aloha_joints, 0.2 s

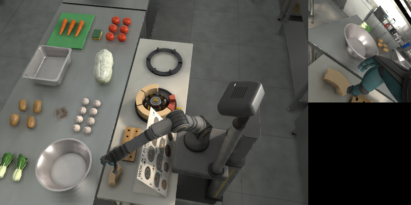R joints -44 30 -14 94 -21 38 58, 504 239 165, -14 2 -99, 98 -17 -14, 55, tips 13 5 104, 17 73 105, 3 73 105. Torso joints 574. Base. Camera 161 716 1560, 11 -55 -83, -98 -18 -1
[-0.766, 0.522, -0.236, 1.634, -0.365, 0.657, 1.004, 0.68, 0.013, 0.005, 0.104, 0.017, 0.073, 0.105, 0.003, 0.073, 0.105, 0.574, 0.000, 0.000, 0.000]

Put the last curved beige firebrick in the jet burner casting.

[-0.798, 0.633, -0.257, 1.660, -0.393, 0.535, 1.084, 0.69, 0.013, 0.005, 0.104, 0.017, 0.073, 0.105, 0.003, 0.073, 0.105, 0.574, 0.000, 0.000, 0.000]
